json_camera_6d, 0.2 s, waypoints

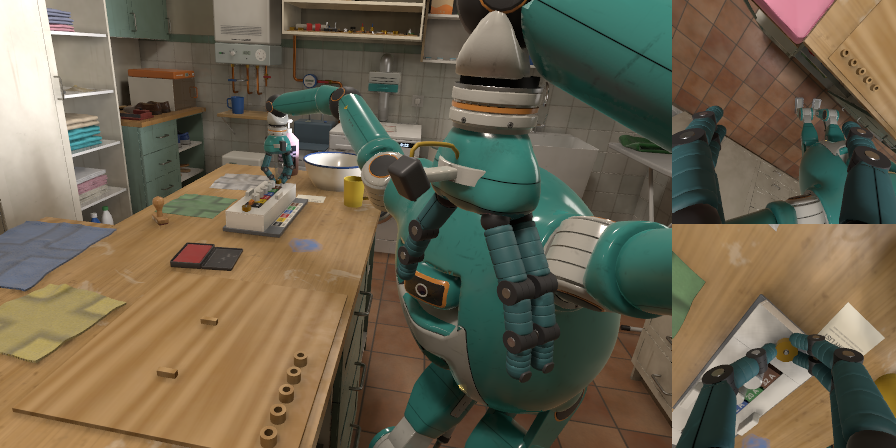R -194 -149 1467, -5 93 37, 82 -17 54, 13, tips 0 -16 145, 12 14 146, -12 16 146. L 104 67 372, -5 93 36, -46 -35 82, 126, tips 0 75 145, 12 -74 147, -12 -74 147. Base. Camera 485, 5 -93 -36
{"right": {"position": [-0.194, -0.149, 1.467], "rotation": [-0.564, -0.326, 0.759, 0.825, -0.171, 0.539], "gripper": 0.013, "thumb": [0.000, -0.016, 0.145], "index": [0.012, 0.014, 0.146], "middle": [-0.012, 0.016, 0.146]}, "left": {"position": [0.104, 0.067, 0.372], "rotation": [-0.888, 0.125, -0.442, -0.456, -0.346, 0.820], "gripper": 0.126, "thumb": [0.000, 0.075, 0.145], "index": [0.012, -0.074, 0.147], "middle": [-0.012, -0.074, 0.147]}, "base": [0.000, 0.000, 0.000]}

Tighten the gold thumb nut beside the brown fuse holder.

{"right": {"position": [-0.193, -0.148, 1.466], "rotation": [-0.560, -0.319, 0.765, 0.828, -0.175, 0.533], "gripper": 0.001, "thumb": [0.000, -0.014, 0.144], "index": [0.012, 0.012, 0.145], "middle": [-0.012, 0.014, 0.145]}, "left": {"position": [0.104, 0.067, 0.372], "rotation": [-0.888, 0.127, -0.441, -0.456, -0.346, 0.820], "gripper": 0.126, "thumb": [0.000, 0.075, 0.145], "index": [0.012, -0.074, 0.147], "middle": [-0.012, -0.074, 0.147]}, "base": [0.000, 0.000, 0.000]}
